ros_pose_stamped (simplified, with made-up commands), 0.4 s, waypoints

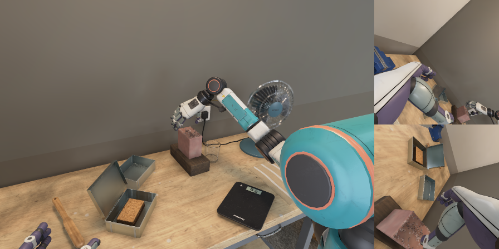R 538 -598 235, 30 -37 -88, 67 74 -8, 92, tips 15 -6 122, 21 101 120, 4 102 123, -13 103 119, -29 100 99. L 525 113 328, -4 -100 -3, -99 3 10, 93, tips 15 10 122, 21 -103 119, 4 -105 123, -13 -106 119, -28 -101 98. Camera 232 345 703, 28 -86 -43, -95 -32 3
right_pose: {position: {x: 0.5375, y: -0.5983, z: 0.2349}, orientation: {x: 0.338, y: 0.909, z: -0.125, w: 0.211}}
right_gripper: {position: 0.0923}
right_thumb: {thumb_x: 0.0148, thumb_y: -0.0062, thumb_z: 0.1219}
right_index: {index_x: 0.0210, index_y: 0.1007, index_z: 0.1200}
right_middle: {middle_x: 0.0040, middle_y: 0.1016, middle_z: 0.1231}
right_ring: {ring_x: -0.0125, ring_y: 0.1025, ring_z: 0.1193}
right_little: {little_x: -0.0286, little_y: 0.0998, little_z: 0.0994}
left_pose: {position: {x: 0.5251, y: 0.1130, z: 0.3284}, orientation: {x: 0.522, y: -0.492, z: 0.458, w: 0.524}}
left_gripper: {position: 0.0931}
left_thumb: {thumb_x: 0.0150, thumb_y: 0.0097, thumb_z: 0.1220}
left_index: {index_x: 0.0213, index_y: -0.1034, index_z: 0.1191}
left_middle: {middle_x: 0.0040, middle_y: -0.1049, middle_z: 0.1229}
left_ring: {ring_x: -0.0126, ring_y: -0.1056, ring_z: 0.1194}
left_little: {little_x: -0.0284, little_y: -0.1015, little_z: 0.0984}

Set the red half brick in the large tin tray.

right_pose: {position: {x: 0.5307, y: -0.6393, z: 0.2252}, orientation: {x: 0.375, y: 0.893, z: -0.143, w: 0.205}}
right_gripper: {position: 0.0922}
right_thumb: {thumb_x: 0.0149, thumb_y: -0.0058, thumb_z: 0.1221}
right_index: {index_x: 0.0211, index_y: 0.0998, index_z: 0.1203}
right_middle: {middle_x: 0.0040, middle_y: 0.1022, middle_z: 0.1231}
right_ring: {ring_x: -0.0126, ring_y: 0.1032, ring_z: 0.1195}
right_little: {little_x: -0.0286, little_y: 0.1007, little_z: 0.0990}
left_pose: {position: {x: 0.5254, y: 0.1124, z: 0.3284}, orientation: {x: 0.522, y: -0.492, z: 0.459, w: 0.524}}
